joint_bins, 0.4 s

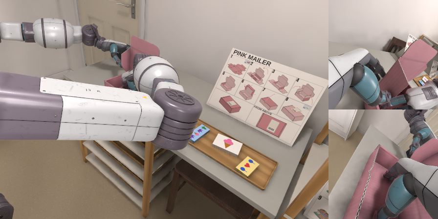R joints 99 33 -87 89 82 -43 -25, 777 14 20, 14 -2 -99, 25 97 2, 119, tips 21 -12 152, 30 127 154, 6 127 154. L joints 87 45 -66 75 130 -42 2, 848 129 126, -26 -85 -47, -96 28 4, 41, tips 21 -27 153, 30 -88 154, 5 -89 154. Torso joints 417. Base. Camera 135 -665 641, 64 47 -60, 64 -76 9

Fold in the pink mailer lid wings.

128 128 128 128 128 128 128 251 128 128 128 128 128 128 128 128 128 134 112 125 115 121 129 133 88 128 128 128 128 128 128 128 128 128 128 128 128 128
